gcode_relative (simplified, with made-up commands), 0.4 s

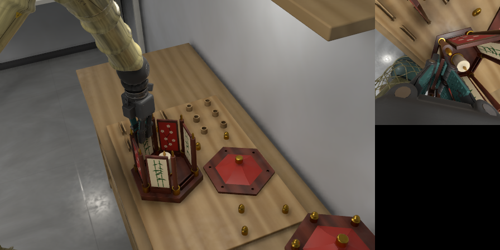R 671 -114 155, 0 1 -100, 28 -96 -1, 5. Base. Camera 274 -974 974, 41 64 -65, 81 -58 -5

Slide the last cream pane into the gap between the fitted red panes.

G91 G1 X0.0 Y0.0 Z0.0 A0.0 B-0.3 C0.0 S15.0
